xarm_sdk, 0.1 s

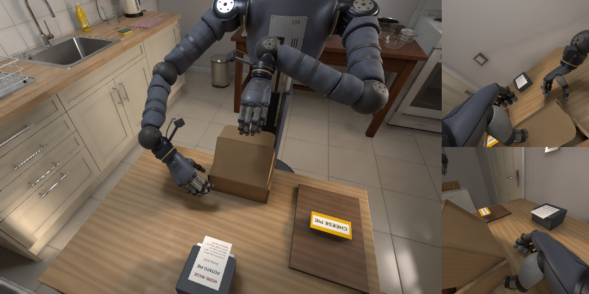R 563 -187 76, -37 53 -76, 82 57 0, 60, tips 15 9 124, 21 85 125, 4 84 125, -12 85 121, -28 87 110. L 477 -74 256, 18 -2 -98, -98 9 -18, 62, tips 15 -8 124, 21 -85 125, 4 -85 125, -12 -86 122, -27 -87 109. Camera 1024 -12 680, -70 -18 -69, -24 97 -1
right.set_servo_cartesian([563.5, -186.5, 76.3, 179.8, -40.3, 124.9])
right.set_gripper_position(533)
right.move_thumb(15.2, 9.3, 124.4)
right.move_index(21.3, 84.5, 125.0)
right.move_middle(4.2, 84.4, 125.3)
right.move_ring(-12.4, 84.8, 121.5)
right.move_little(-27.8, 86.5, 109.6)
left.set_servo_cartesian([476.8, -73.5, 256.0, -169.7, -0.1, -95.2])
left.set_gripper_position(549)
left.move_thumb(14.7, -8.0, 124.3)
left.move_index(20.9, -84.9, 125.2)
left.move_middle(4.2, -85.1, 125.0)
left.move_ring(-12.3, -85.6, 121.5)
left.move_little(-27.3, -87.4, 109.4)

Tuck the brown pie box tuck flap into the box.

right.set_servo_cartesian([549.2, -180.3, 67.1, 179.8, -40.3, 125.0])
right.set_gripper_position(531)
right.move_thumb(15.0, 9.8, 124.3)
right.move_index(21.3, 83.9, 125.0)
right.move_middle(4.2, 84.0, 125.3)
right.move_ring(-12.4, 84.5, 121.5)
right.move_little(-27.8, 86.4, 109.6)
left.set_servo_cartesian([472.0, -73.3, 241.8, -169.7, -0.1, -95.2])
left.set_gripper_position(551)
left.move_thumb(14.9, -8.3, 123.8)
left.move_index(20.9, -85.3, 125.2)
left.move_middle(4.3, -85.2, 124.8)
left.move_ring(-12.3, -85.8, 121.5)
left.move_little(-27.6, -88.0, 109.3)
